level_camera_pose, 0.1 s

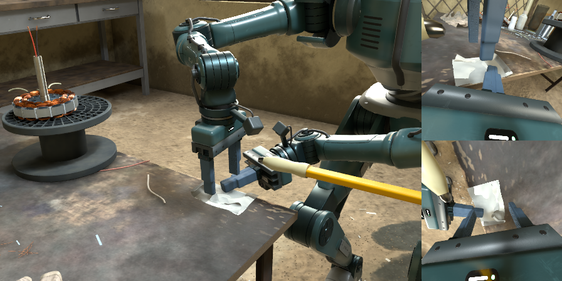R 14 378 731, 4 100 6, -59 7 -81, 72. L 25 419 776, -88 19 -44, -45 2 89, 0. Camera 432, -1 38 92, 100 2 0
R503595433504600506441507419072 L506605444412519456455502589000

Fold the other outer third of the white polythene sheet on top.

R502595433501600502437502422055 L506605444413520456455502589000
